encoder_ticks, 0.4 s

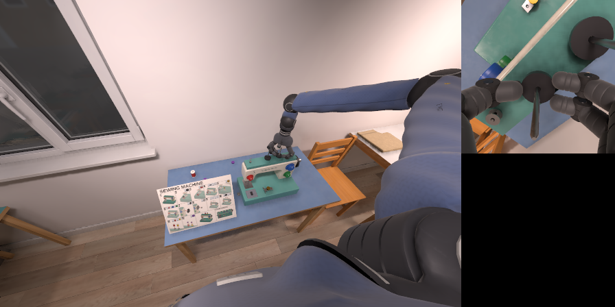R joints 100 66 -122 100 -68 -1 89, 676 -565 1027, -1 -3 -100, 82 57 -3, 32, tips 0 -29 159, 15 25 160, -15 25 161. Torso joints 925. Base. Head -20 45. Camera 133 -38 1743, 66 -24 -71, -34 -94 0
3189,2794,659,3189,1269,2033,3060,32,0,-29,159,15,25,160,-15,25,161,925,0,0,2048,1820,2559

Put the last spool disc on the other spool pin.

3225,2803,660,3206,1238,2046,3067,46,0,-36,159,15,34,160,-15,34,161,926,0,0,2048,1821,2559
